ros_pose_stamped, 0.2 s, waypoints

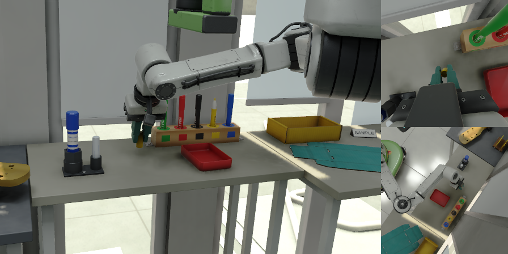R 897 69 51, 42 -6 -91, -14 -99 0, 16. Camera -99 500 420, 83 -48 -30, -48 -87 7
pose: {position: {x: 0.8973, y: 0.0687, z: 0.0512}, orientation: {x: 0.974, y: -0.067, z: 0.217, w: 0.013}}
gripper: {position: 0.0158}

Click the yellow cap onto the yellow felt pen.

pose: {position: {x: 0.8760, y: 0.0311, z: 0.0798}, orientation: {x: 0.974, y: -0.068, z: 0.216, w: 0.013}}
gripper: {position: 0.0000}
